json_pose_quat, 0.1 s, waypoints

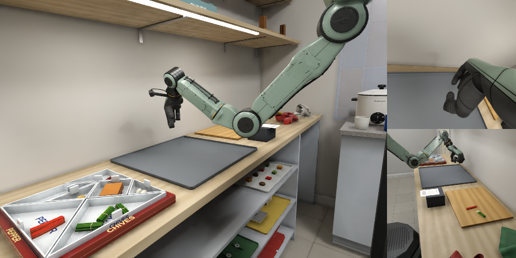R 724 105 111, 0 0 -100, 77 -64 0, 12, tips 22 34 129, 24 78 130, 8 52 90, -13 48 80. Base. Camera -56 850 333, 64 -74 -21, -76 -64 -4
{"arm": {"position": [0.724, 0.105, 0.111], "rotation": [0.002, -0.906, -0.422, 0.002], "gripper": 0.012, "thumb": [0.022, 0.034, 0.129], "index": [0.024, 0.078, 0.130], "middle": [0.008, 0.052, 0.090], "ring": [-0.013, 0.048, 0.080]}, "base": [0.000, 0.000, 0.000]}

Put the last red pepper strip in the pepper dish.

{"arm": {"position": [0.746, 0.016, 0.110], "rotation": [0.001, -0.930, -0.369, 0.002], "gripper": 0.013, "thumb": [0.022, 0.034, 0.128], "index": [0.024, 0.079, 0.131]}}
